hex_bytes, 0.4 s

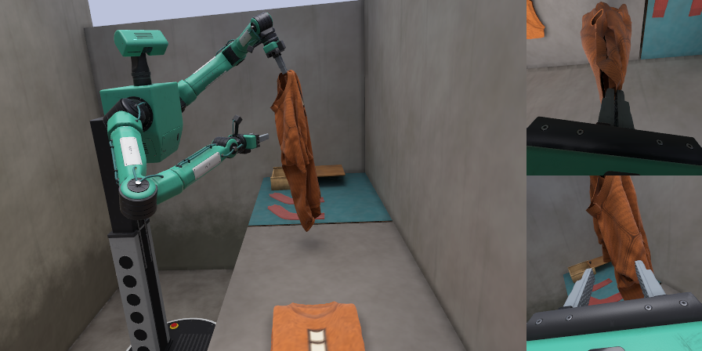R -40 268 1466, 56 1 83, 83 -1 -56, 61. L 86 32 1653, 38 92 -3, 33 -10 94, 3. Base. Camera 840, -2 28 96, 100 8 0

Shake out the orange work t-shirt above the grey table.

850919A9A8FC7957F76AF7F1805806800800800FFF800800800
